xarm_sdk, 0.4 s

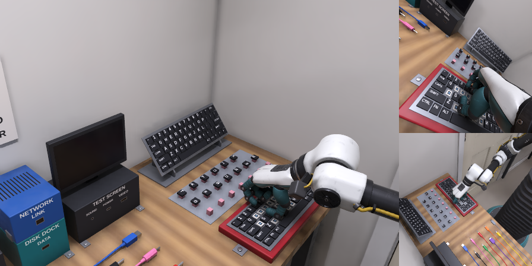R 416 -376 822, 9 -1 -100, 99 -9 9, 12, tips 18 28 106, 17 67 108, 6 43 74, -10 40 66, -21 39 59. Base. Camera 202 226 1360, 47 -73 -49, -82 -56 5
arm.set_servo_cartesian([416.5, -376.3, 821.9, 174.9, 0.2, 84.5])
arm.set_gripper_position(110)
arm.move_thumb(17.6, 27.7, 106.0)
arm.move_index(17.4, 66.7, 108.0)
arm.move_middle(6.5, 43.4, 74.1)
arm.move_ring(-9.7, 40.1, 65.8)
arm.move_little(-21.3, 39.1, 59.5)
base.move(0.0, 0.0, 0.0)

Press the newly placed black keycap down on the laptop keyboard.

arm.set_servo_cartesian([426.6, -372.8, 837.5, 175.8, -0.1, 84.5])
arm.set_gripper_position(116)
arm.move_thumb(17.1, 27.0, 106.3)
arm.move_index(17.6, 66.6, 108.0)
arm.move_middle(6.5, 43.4, 74.3)
arm.move_ring(-9.7, 40.1, 65.9)
arm.move_little(-21.1, 39.1, 59.6)
